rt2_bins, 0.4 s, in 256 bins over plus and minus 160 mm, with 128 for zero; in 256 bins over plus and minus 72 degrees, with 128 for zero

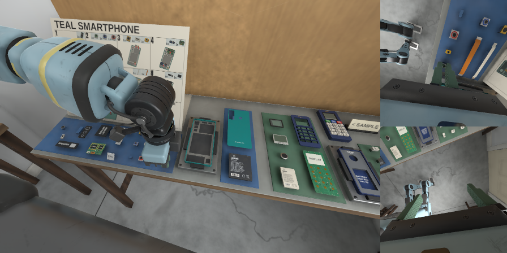R 286 -408 286, 0 0 -100, 0 -100 0, 110. L 396 143 22, 0 0 -100, 99 16 0, 9. Base. Head 16 50. Camera 215 21 414, 62 18 -77, 28 -96 0

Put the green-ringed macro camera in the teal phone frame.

0 128 128 128 128 128 128 0 149 119 146 128 128 126 239 128 128 128 128 128
